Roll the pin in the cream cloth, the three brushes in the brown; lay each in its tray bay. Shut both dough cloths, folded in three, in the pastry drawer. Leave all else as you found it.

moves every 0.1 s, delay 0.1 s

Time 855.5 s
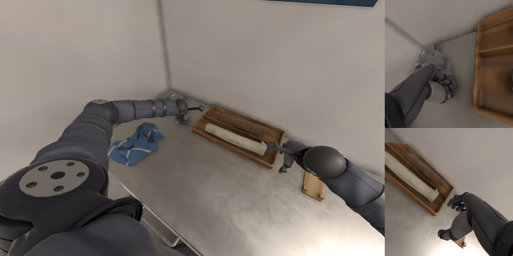C546 R586620325503600508543491590068t516505624i521589625m504589625r487589621l473588610e620587234 L491652412500600501505501400001t515464625i521449626m504446625r487447622l472445609e430577341 E534546

Lt500496499m500506500r500505500l500504500
L499505500t501487496i499504498m500503498l500503500
Lt502475491i498510496m501505497
Lt504465484i498516493m501507495
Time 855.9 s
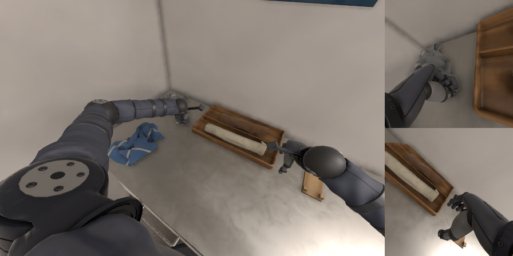C546 R586620325503600508543491590068t516505624i521589625m504589625r487589621l473588610e620587233 L491651412500600501505500400000t515464626i521450625m504450626r487453622l472450609e431577341 E534546

Lt504465484i498517493
hold
Li498518492
Li496518492m501508497
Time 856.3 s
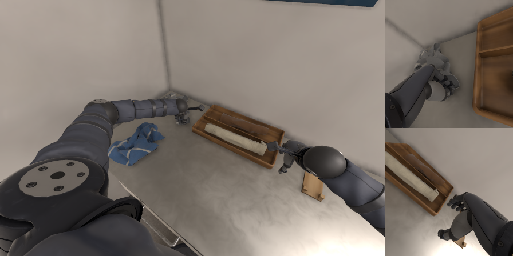C546 R586620325503600508543491590068t516505624i521589625m504589625r487589621l473588610e620587234 L491652412500600500505500400000t514458624i523449626m504451624r488454622l472451609e431577341 E534546

hold
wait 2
Lm500507496
hold
Rt499505500i500495500m500495500r500495500l499498500 L500503499
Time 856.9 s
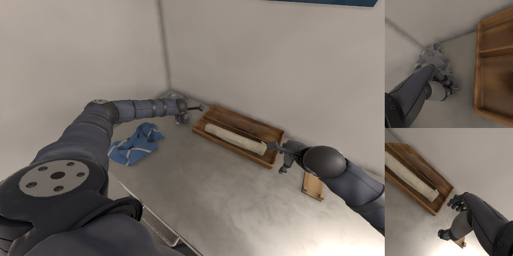C546 R586620325503600508543491590068t516505624i521589625m504589625r487589621l473588610e620587233 L491652412500600500505500400000t515457624i523449626m504453624r488454622l472451609e431577341 E534546

R501500501t499512500i500488500m500488500r500488500l499491500 L499495500
R502501501500499500500t500512500i500488500m500488500r500488500 L499486501t504470486
R503500499t500501500i500499500m500499500r500495500l500497498 L499473501
R503500498501500501500t501509499i500496500m500498500r500496500l500498499 L499464500501500500500i496519491
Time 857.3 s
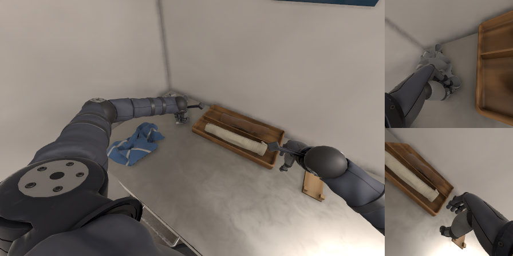C546 R586620325504600508542491590047t515516624i521577625m504578625r487577622l472579610e621587232 L490648411500600500505500400000t514455624i523448626m504455623r487453622l472451609e430575340 E534546

R504499496504501505500t500502500m500496500r500498500l500499500 L499461500503502500500t504471486
R505499495506502508500t500504500m500495500l500498500 L499462501505504500500
R505499495507503509500t500507499i500495499e506502480 L498462502506504500500i497521491
R505498495507503509500t501518497i499491499m500496499 L497461502507504499500
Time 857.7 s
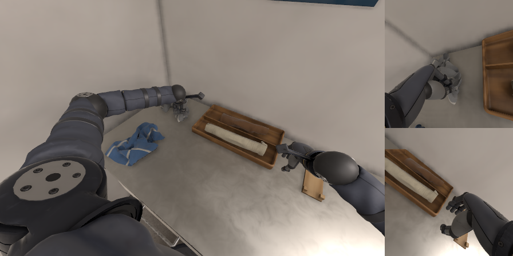C546 R588620323495599514545489589041t515519624i521575625m504575625r487575622l473577609e622588228 L490631412500600506501506400000t514453624i521447627m503454623r487453622l472451609e425570340 E534546

R505497494507502509500t500499500i500501500m500499500 L497461501507504499500
R505497494507502509500i500503501 L497461501506504500500
R505497494508503510500 L497462502506504500500e489486496
R505497493508503510500m500501500 L498462502506504499500m502507497
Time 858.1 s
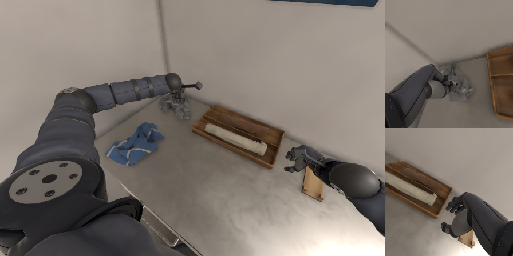C546 R589618322483595526550486586037t515522624i521573625m504574625r487575622l473577609e624589219 L489613413501599516495516401000t513450623i523450625m503452624r487453622l472451609e419565338 E534546

R506497493507502509500 L498463501506504499500
R505497493507502509500 L497463501507504500500
R504497494507503509500 L498464501507504500500
R505497494507503509500 L498465501506504500500
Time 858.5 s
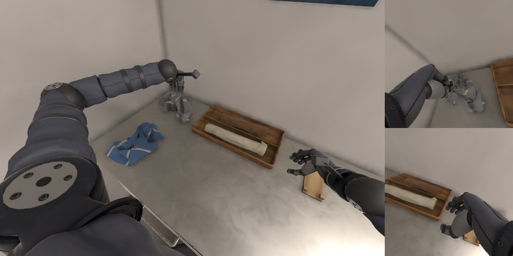C546 R591617319471588537555484582040t515520624i521574626m504574625r487575622l473577609e625591209 L487597414503597526489526404000t514449622i523450625m504451625r487453622l472451609e414560336 E534546

R505497494507502510500 L499466501506505499500
R505497494508502510500 L499467500507505499500
R505498494508503510500 L499468499506505499500
R504498494508503511500 L499469499506505498500
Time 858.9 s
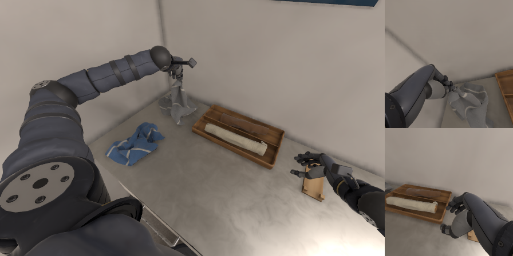C546 R593615317460578548561484578040t515520624i521574626m504574625r487575622l473577609e625592200 L487582415506594535483535408000t514449622i523451625m504451625r487453622l472451609e411557334 E534546

R505498494509503512500 L499470499506505497500
R505498494509503511500 L500471499506505498500
R505498494509503511500 L500470499507505498500
R504498495509503512500 L499471499507505497500
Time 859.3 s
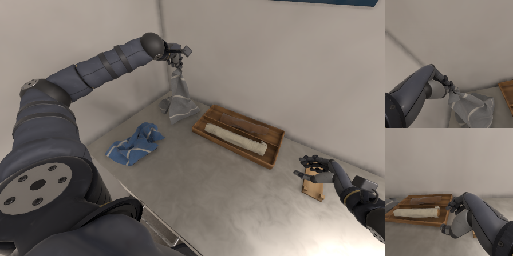C546 R595613315450563559567485573040t515520624i521574626m504574625r487575622l473577609e623594191 L487568415512590542477544413000t514449622i523451625m504451625r487453622l472451609e409555332 E534546

R504499495509503512500 L499471499506506497500e494493495
R504499495509503511500 L499472499506506498500
R504499495508504511500 L499472499506505498500
R504499495508504511500 L499473499506505498500
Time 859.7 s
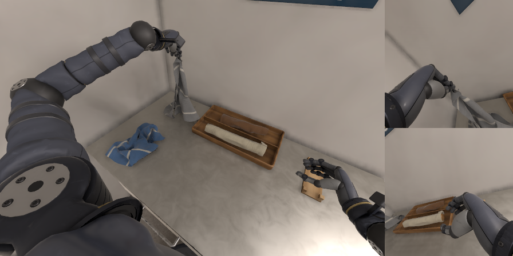C546 R596613313443545569573488568040t515520624i521574626m504574625r487575622l473577609e619598185 L487556415519585550472553420000t514450623i523451625m504451625r487453622l472451609e406554330 E534546

R504498495509503511500 L499473500506505497500
R503498495509503512500 L499474499507505497500
R503498496509503512500 L499475499507505498500
R503498496509503511500 L499476499506506498500
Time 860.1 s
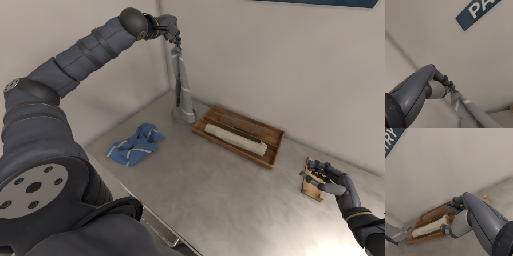C546 R598611311441525577578493563040t515520624i521574626m504574625r487575622l473577609e612604180 L487544415526579556468562428000t513450623i523451625m504451625r487453622l472451609e404553329 E534546

R504498495509503511500 L499476500506506497500
R503498496508503511500 L500478500506505498500
R502498497507503509500 L500482499505504498500
R502499498505502506500 L500488499504503498500
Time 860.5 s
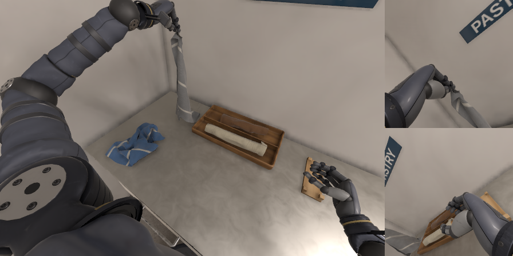C546 R599609310442505581581498558040t515520624i521574626m504574625r487575622l473577609e604611177 L487534415533573560465569437000t513450623i523451625m504451625r487453622l472451609e404552328 E534546

L499495500
R500500499501500501500 L500499500
hold
R500500500
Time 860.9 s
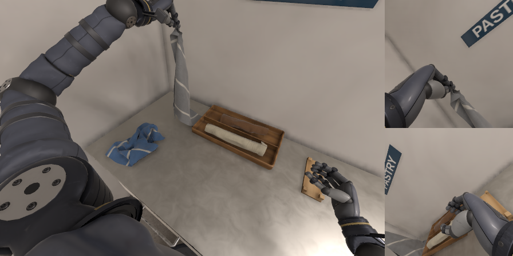C546 R600609309443500582582499557040t515520624i521574626m504574625r487575622l473577609e601614177 L487532415535571561465571439000t513450623i523451625m504451625r487453622l472451609e403552327 E534546

hold
hold
hold
hold
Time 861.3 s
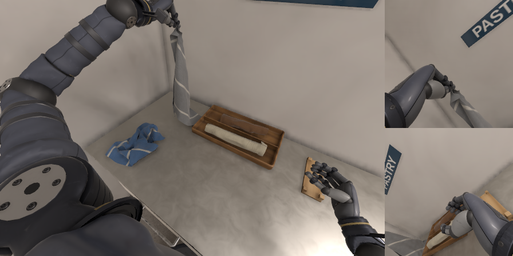C546 R600609309443500582582499557040t515520624i521574626m504574625r487575622l473577609e601614177 L487532415535571561465571439000t513450623i523451625m504451625r487453622l472451609e403552328 E534546

hold
E499499
E490484
L500500500 E477461
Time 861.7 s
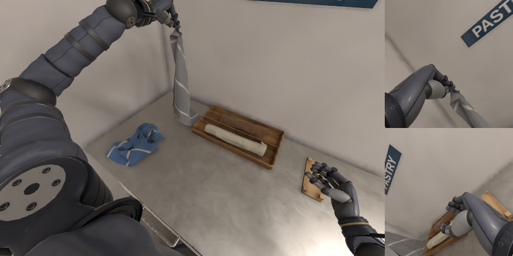C545 R599609309442500582582499558040t515520624i521574626m504574625r487575622l473577609e602614177 L486532415535571561465571439000t513450623i523451625m504451625r487453622l472451609e403552327 E534545

E466444
E468447
hold
hold
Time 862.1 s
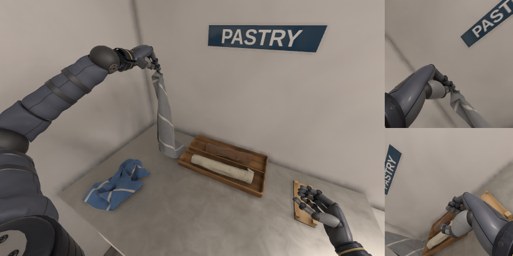C534 R589613319433500574574499567040t515520624i521574626m504574625r487575622l473577609e607618188 L463537409527571565473571435000t513450623i523451625m504451625r487453622l472451609e392556312 E527534

hold
hold
hold
hold
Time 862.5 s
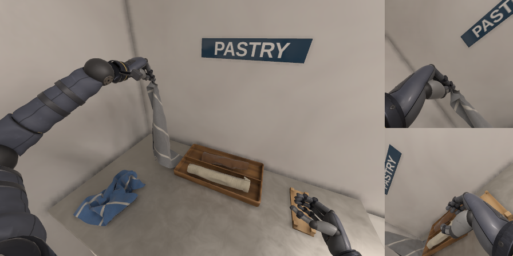C532 R587614320431500573573499569040t515520624i521574626m504574625r487575622l473577609e608619190 L460537408526571566474571434000t513450623i523451625m504451625r487453622l472451609e390557310 E526532

hold
hold
hold
hold
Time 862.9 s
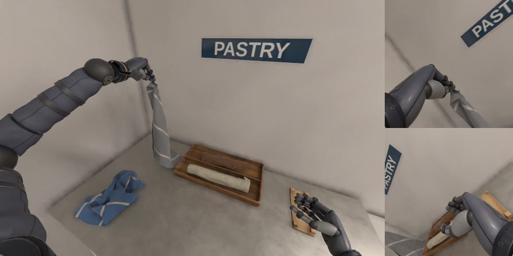C532 R587614320431500573573499569040t515520624i521574626m504574625r487575622l473577609e608619190 L460537408526571566474571434000t513450623i523451625m504451625r487453622l472451609e390557310 E526532

hold
hold
hold
Re502502500 Le500498500
R500497500e502499500 L500497499e500495500
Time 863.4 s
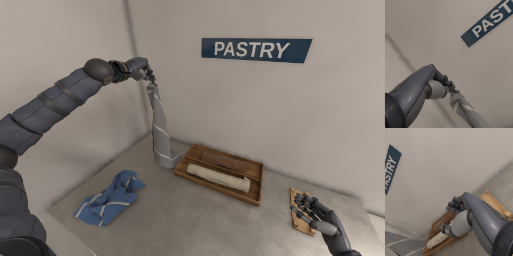C532 R587614320431500573573499569040t515520624i521574626m504574625r487575622l473577609e608619190 L460537408526571566474571434000t513450623i523451625m504451625r487453622l472451609e390557310 E526532

R500490500e501492500 L500490499e500491500
R500484500e500484500 L500484499e500484500
R500480499e500480500 L500479499e501480501
R500475499e501478500 L500475500e502478502
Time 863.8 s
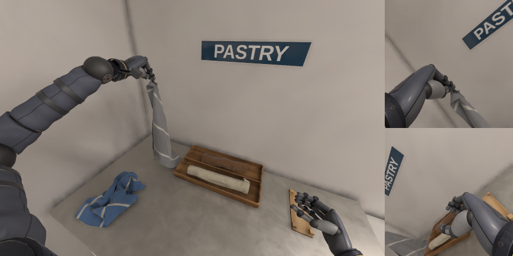C532 R587613320431500573573499569040t515520624i521574626m504574625r487575622l473577609e609620190 L460536408526571566474571434000t513450623i523451625m504451625r487453622l472451609e390557309 E526532

R500474500e501478500 L500474500e502478502
R500477500e500479500 L500477500e501478501
R500480500e500480500 L500480500e500479500
R500480500e500480500 L500480500e500480500
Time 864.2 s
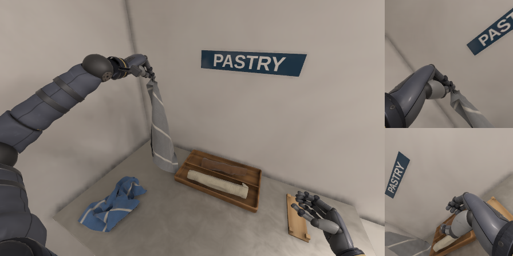C532 R587611320431500573573499569040t515520624i521574626m504574625r487575622l473577609e609619190 L460535408526571566474571434000t513450623i523451625m504451625r487453622l472451609e390556310 E526532

R500479500e500479500 L500479499e500480500
R500479500e500479500 L500479499e500479500
R500480500e500480500 L500480500e500479500
R500481500e500480500 L500480500e500480500
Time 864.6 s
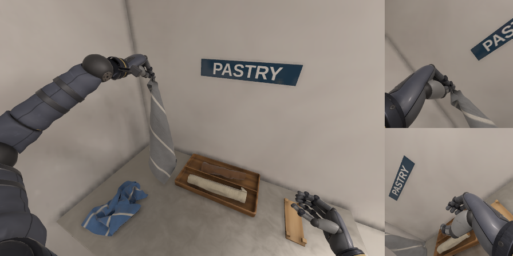C532 R587611320431500573573499569040t515520624i521574626m504574625r487575622l473577609e609619190 L460535408526571566474571434000t513450623i523451625m504451625r487453622l472451609e391556310 E526532

R500481500e500480500 L500480500e500479500
R500481499e500480499 L500480500e500479500
R500480499e500480499 L500480499e500480500
R500480500e500480500 L500481499e500481500
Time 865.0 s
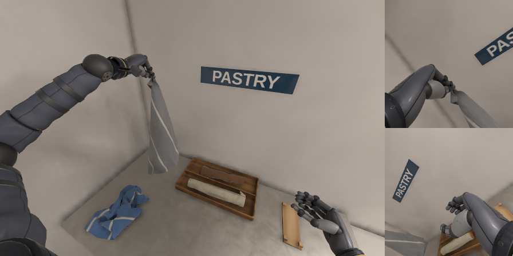C532 R587612320431500573573499569040t515520624i521574626m504574625r487575622l473577609e609619190 L460535408526571566474571434000t514450623i523451625m504451625r487453622l472451609e390556310 E526532

R500483500e499481500 L500483500e499481499
R500489500e498484500 L500488500e499483498
Re499492500
hold
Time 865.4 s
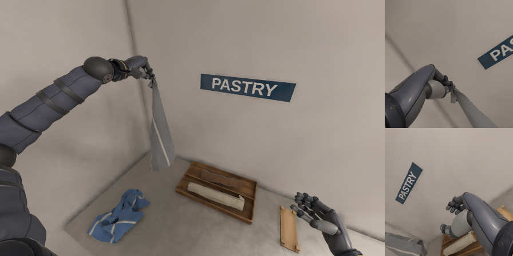C532 R587613320431500573573499569040t515520624i521574626m504574625r487575622l473577609e609619190 L460536408526571566474571434000t514450623i523451625m504451625r487453622l472451609e390556310 E526532

hold
hold
hold
hold
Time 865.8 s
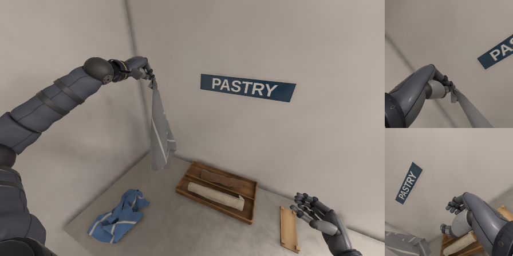C532 R587613320431500573573499569040t515520624i521574626m504574625r487575622l473577609e609618190 L460537408526571566474571434000t514450623i523451625m504451625r487453622l472451609e390556309 E526532

hold
B495500500
B484500500
B468500500
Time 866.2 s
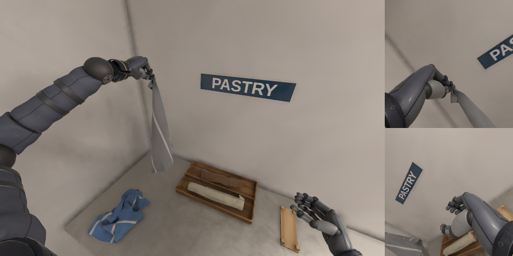C532 R587614320431500573573500569040t515520624i521574626m504574625r487575622l473577609e609618189 L460537408526571566474571434000t514450623i523451625m504451625r487453622l472451609e390555309 E526532

B455500500
R496495491 B448500500
B446500500
B449500500
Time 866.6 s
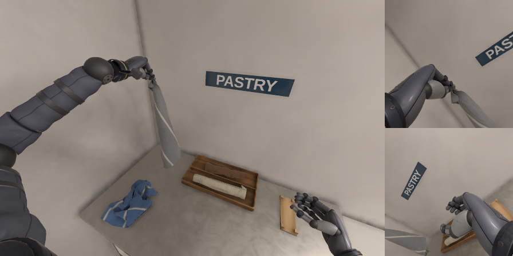C532 R587613320431500573573499569040t515520624i521574626m504574625r487575622l473577609e610618193 L460536408526571566474571434000t514450623i523451625m504451625r487453622l472451609e392556313 E526532

B458500500
B472500500
B488500500
hold
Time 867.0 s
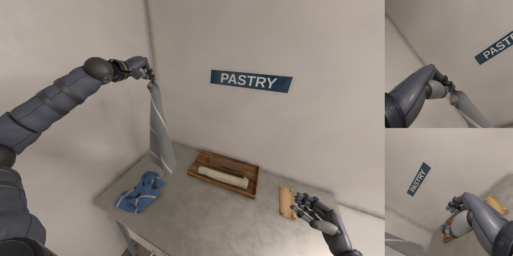C531 R587613321431500573573499569040t515520624i521574626m504574625r487575622l473577609e610619192 L460536408526570566474571435000t513450623i523451625m504451625r487453622l472451609e391556312 E526532

hold
hold
hold
R499498497500500500500 L498497496500500500500
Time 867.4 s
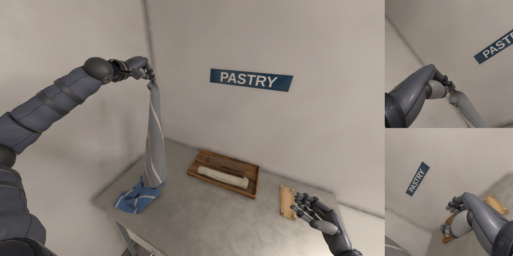C532 R587613320431500573573500569040t515520624i521574626m504574625r487575622l473577609e608618189 L460537408526571566474571434000t513450623i523451625m504451625r487453622l472451609e389556308 E526532

hold
R500500500
hold
L501501501
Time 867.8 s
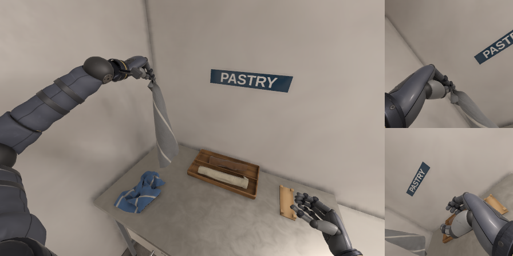C532 R587613320431500573573500569040t515520624i521574626m504574625r487575622l473577609e609618190 L460536408526571566474571434000t514450623i523451625m504451625r487453622l472451609e390556310 E526532

hold
hold
hold
L500499500
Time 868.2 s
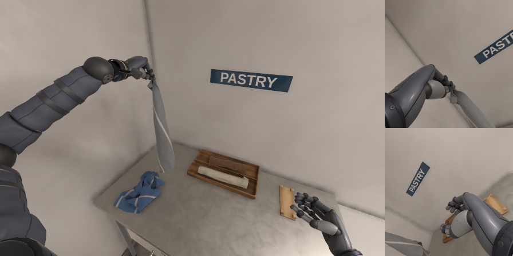C532 R587613320431500573573500569040t515520624i521574626m504574625r487575622l473577609e609618190 L460536408526571566474571434000t514450623i523451625m504451625r487453622l472451609e390556310 E526532

hold
hold
hold
hold
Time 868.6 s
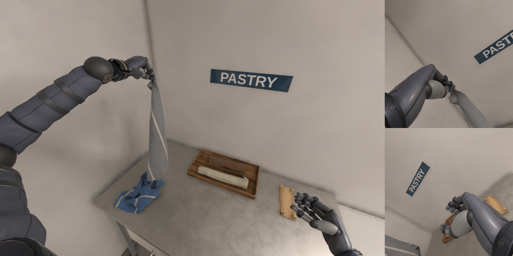C532 R587613320431500573573500569040t515520624i521574626m504574625r487575622l473577609e609618189 L460536408526571566474571434000t514450623i523451625m504451625r487453622l472451609e390556309 E526532

R501500499 L505498494501501500500
R502500499 L512497488501503500500
R503500499 L520496482501505499500
R504501498 L525495478502506499500
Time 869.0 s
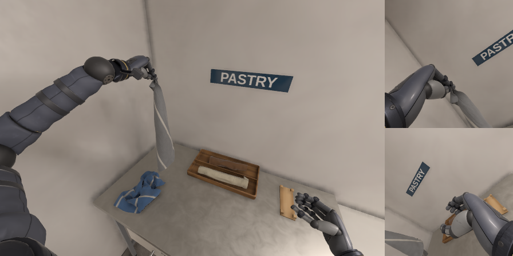C532 R587613320431500573573500569040t515520624i521574626m504574625r487575622l473577609e609618189 L464536405528570566472571436000t514450623i523451625m504451625r487453622l472451609e390556309 E526532

R504501498 L527496476502506499500
R503502498 L527496476502507499500
R501502499 L527496477501507499500
R501502499 L528497477501507499500
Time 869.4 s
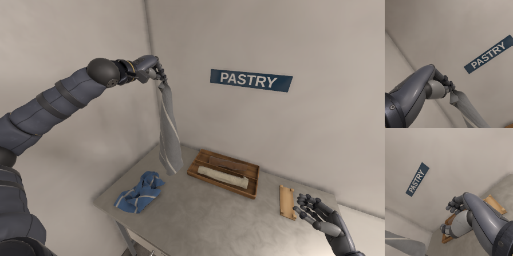C532 R589614320431500573573500569040t515520624i521574626m504574625r487575622l473577609e610617189 L475534395535568565467574441000t513450623i523451625m504451625r487453622l472451609e390556310 E526532

R501503500 L528498477502507499500
R501503500 L528499478502506499500
R501503500 L528499479502506498500
R501503499 L529499479502507499500
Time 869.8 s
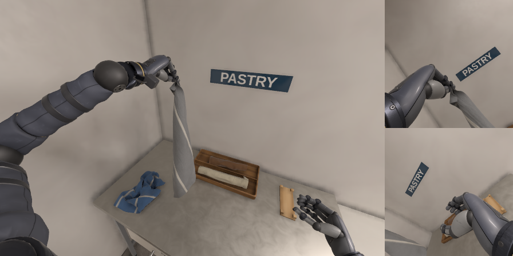C532 R589615319431500573573500569040t515520624i521574626m504574625r487575622l473577609e610617189 L488533385542565563463576446000t513450623i523451625m504451625r487453622l472451609e392556312 E526532

R500503499 L529499479501507499500e508497508
R499503500500499500500 L529500480500507499500
R498504500 L529500480501506499500
R497505500500499500500 L530501480501506499500
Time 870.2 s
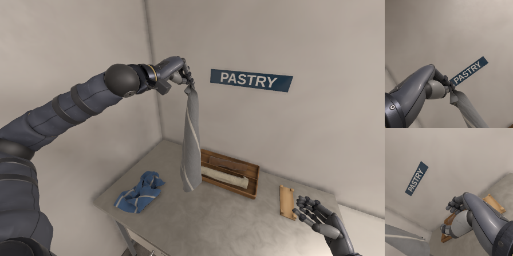C532 R589616319431500572572500569040t515520624i521574626m504574625r487575622l473577609e610617189 L501532376550564559459577451000t513450623i523450625m504451625r487453622l472451609e396555316 E526532

R496506500 L530501480500506500500
R496506500500499500500 L529501480500506500500
R495507500 L530502480501507499500
R494506500500499500500 L530503481501507499500e516499512
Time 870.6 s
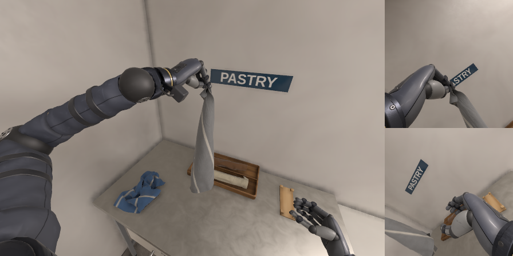C532 R587619319430500571571500570040t515520624i521574626m504574625r487575622l473577609e609618189 L515533366555563555456578456000t513450623i523450625m504451625r487453622l472451609e403555322 E526532

R493507500 L530503481500506499500
R494507500 L529503482501506499500
R495506500500499500500 L524503485501505500500
R496504500 L517502490500503500500
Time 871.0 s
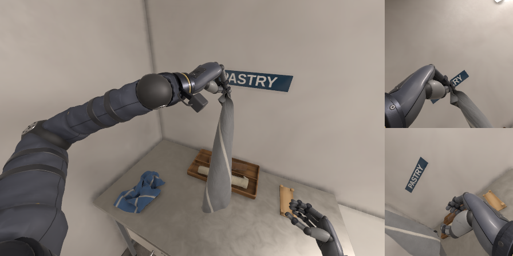C532 R584622319429500571571500571040t515520624i521574626m504574625r487575622l473577609e608619189 L528534358561562550452579461000t513450623i523450625m504451625r487453622l472451609e411555328 E526532

L509501495500502500500
R499501499
R499500499
hold
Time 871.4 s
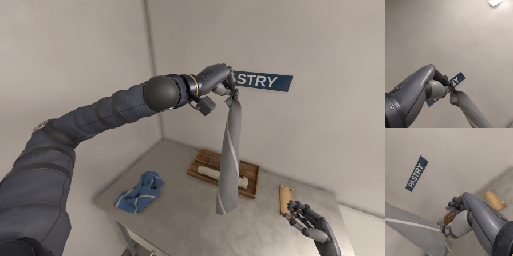C532 R584623319429500570570500571040t515520624i521574626m504574625r487575622l473577609e607620189 L532535356562562549451579462000t513450623i523450625m504451625r487453622l472451609e415555330 E526532

hold
hold
hold
hold
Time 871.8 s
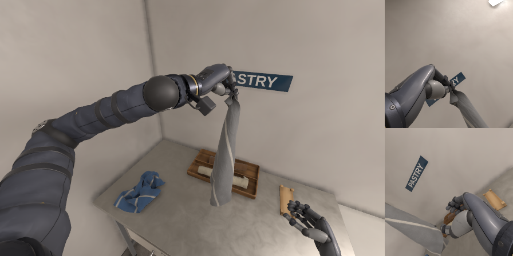C532 R584623319429500570570500571040t515520624i521574626m504574625r487575622l473577609e607620189 L531535356562562549451579462000t513450623i523450625m504451625r487453622l472451609e415555330 E526532

E493502
E472508
E448517
E434522
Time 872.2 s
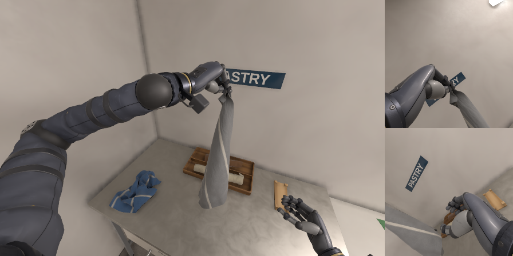C533 R578622324424500565565500576040t515520624i521574626m504574625r487575622l473577609e610619196 L523534358558562553454579459000t513450623i523450625m504451625r487453622l472451609e409555324 E522533

E441519
hold
hold
hold
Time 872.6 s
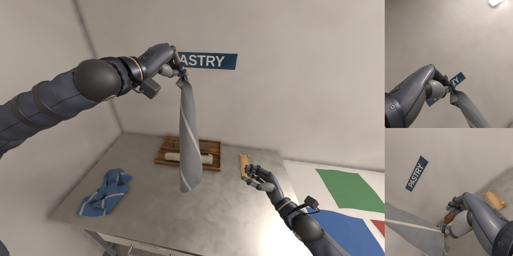C537 R554621340411500547547500589040t515520624i521574626m504574625r487575622l473577609e614618222 L493533360545562565465579450000t513450623i523450625m504451625r487453622l472451609e389553301 E509537

hold
hold
hold
hold
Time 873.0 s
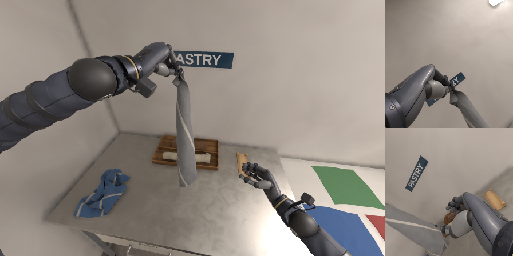C537 R553620340411500546546500589040t515520624i521574626m504574625r487575622l473577609e614617223 L492533360544562565465579449000t513450623i523450625m504451625r487453622l472451609e389553300 E509537

hold
hold
hold
hold
